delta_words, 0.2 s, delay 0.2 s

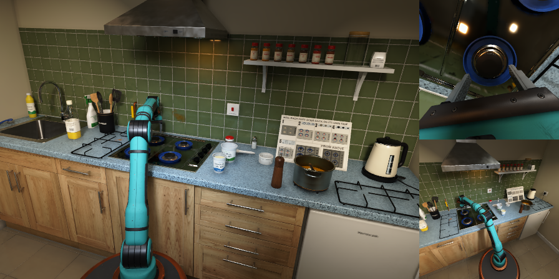R -382 656 1839, 1 100 0, -92 0 -39, 84. Base. Camera 720, 1 36 93, 100 -3 0

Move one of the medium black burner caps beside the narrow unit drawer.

R right 1 down 39 near 1 tipleft 1 B500500500
